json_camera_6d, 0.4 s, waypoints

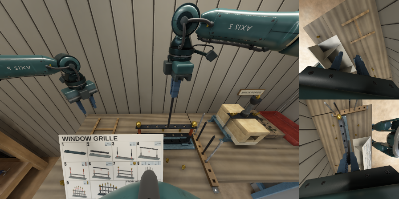R 89 -25 369, 0 80 60, 6 60 -80, 9. L -288 41 474, 0 80 60, 62 -47 63, 38. Base. Camera 619, 0 -80 -60
{"right": {"position": [0.089, -0.025, 0.369], "rotation": [0.998, -0.038, 0.050, 0.063, 0.600, -0.798], "gripper": 0.009}, "left": {"position": [-0.288, 0.041, 0.474], "rotation": [-0.782, -0.374, 0.498, 0.623, -0.468, 0.627], "gripper": 0.038}, "base": [0.000, 0.000, 0.000]}

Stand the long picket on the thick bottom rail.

{"right": {"position": [0.089, -0.027, 0.410], "rotation": [0.998, -0.039, 0.050, 0.064, 0.600, -0.797], "gripper": 0.000}, "left": {"position": [-0.288, 0.041, 0.474], "rotation": [-0.782, -0.374, 0.498, 0.623, -0.468, 0.627], "gripper": 0.038}, "base": [0.000, 0.000, 0.000]}
